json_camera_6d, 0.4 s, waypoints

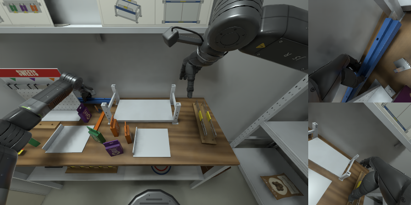R 118 -66 383, 0 73 68, 0 -68 73, 96, tips 15 -12 123, 21 106 124, 4 106 125, -13 107 122, -28 104 102. L -461 -22 701, -46 69 56, -17 55 -82, 8, tips 16 -35 124, 22 -60 126, 3 -56 125, -12 -53 121, -27 -54 109. Base. Head 0 37. Camera 523, 0 -73 -68
{"right": {"position": [0.118, -0.066, 0.383], "rotation": [-1.000, -0.001, 0.001, 0.001, -0.681, 0.732], "gripper": 0.096, "thumb": [0.015, -0.012, 0.123], "index": [0.021, 0.106, 0.124], "middle": [0.004, 0.106, 0.125], "ring": [-0.013, 0.107, 0.122], "little": [-0.028, 0.104, 0.102]}, "left": {"position": [-0.461, -0.022, 0.701], "rotation": [0.873, 0.470, 0.134, -0.171, 0.551, -0.817], "gripper": 0.008, "thumb": [0.016, -0.035, 0.124], "index": [0.022, -0.060, 0.126], "middle": [0.003, -0.056, 0.125], "ring": [-0.012, -0.053, 0.121], "little": [-0.027, -0.054, 0.109]}, "base": [0.000, 0.000, 0.000], "head": [0.000, 0.650]}

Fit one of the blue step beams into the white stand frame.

{"right": {"position": [0.118, -0.066, 0.383], "rotation": [-1.000, -0.001, 0.000, 0.001, -0.681, 0.732], "gripper": 0.096, "thumb": [0.015, -0.012, 0.123], "index": [0.021, 0.106, 0.124], "middle": [0.004, 0.106, 0.125], "ring": [-0.013, 0.107, 0.122], "little": [-0.028, 0.104, 0.102]}, "left": {"position": [-0.463, -0.034, 0.691], "rotation": [0.867, 0.480, 0.133, -0.178, 0.548, -0.817], "gripper": 0.000, "thumb": [0.018, -0.059, 0.115], "index": [0.020, -0.046, 0.120], "middle": [0.004, -0.049, 0.122], "ring": [-0.012, -0.051, 0.120], "little": [-0.027, -0.054, 0.109]}, "base": [0.000, 0.000, 0.000], "head": [0.000, 0.649]}
